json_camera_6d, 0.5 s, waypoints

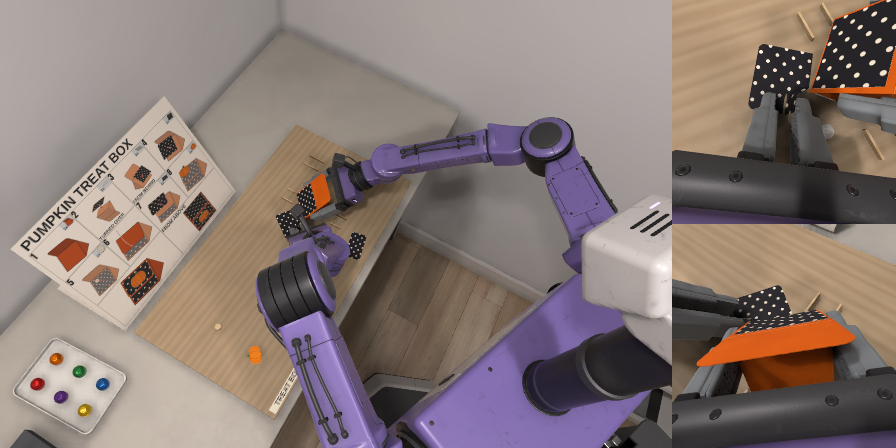R -55 -57 1175, -83 38 42, -22 -90 38, 77. L -89 20 1165, -34 -20 92, 90 -34 26, 18. Base. Camera 1074, 8 -46 -88
{"right": {"position": [-0.055, -0.057, 1.175], "rotation": [-0.520, -0.218, -0.826, -0.220, -0.900, 0.376], "gripper": 0.077}, "left": {"position": [-0.089, 0.020, 1.165], "rotation": [-0.261, -0.917, -0.301, 0.902, -0.343, 0.263], "gripper": 0.018}, "base": [0.000, 0.000, 0.000]}

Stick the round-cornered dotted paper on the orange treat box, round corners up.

{"right": {"position": [-0.021, -0.075, 1.175], "rotation": [-0.535, -0.215, -0.817, -0.220, -0.899, 0.380], "gripper": 0.070}, "left": {"position": [-0.090, 0.012, 1.169], "rotation": [-0.261, -0.917, -0.302, 0.902, -0.343, 0.263], "gripper": 0.019}, "base": [0.000, 0.000, 0.001]}
